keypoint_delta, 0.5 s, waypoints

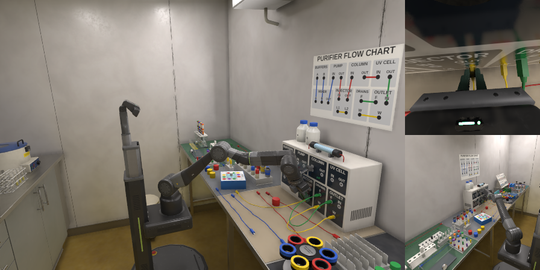R 506 626 1122, 47 87 13, 27 0 -96, 13. Base. Camera 683, -1 23 97, 100 4 0

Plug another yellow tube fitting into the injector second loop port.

R497504500502497509507496490 B501500501
